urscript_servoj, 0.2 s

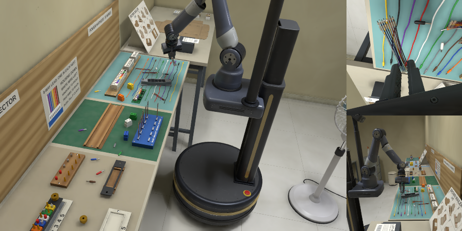R joints 15 31 110 -47 40 85, 401 -196 120, 1 -49 -87, 88 41 -22, 13. Torso joints 516. Base. Camera 165 1489 922, 9 -80 -59, -98 -17 8
servoj([0.2533, 0.5490, 1.9261, -0.8277, 0.6945, 1.4884])
rq_move(224)
set_torso([0.516])
set_base([0.000, 0.000, 0.0000])

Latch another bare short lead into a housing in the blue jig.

servoj([0.0559, 0.4871, 2.0165, -0.9122, 0.7594, 1.3067])
rq_move(255)
set_base([0.000, 0.000, -0.0001])
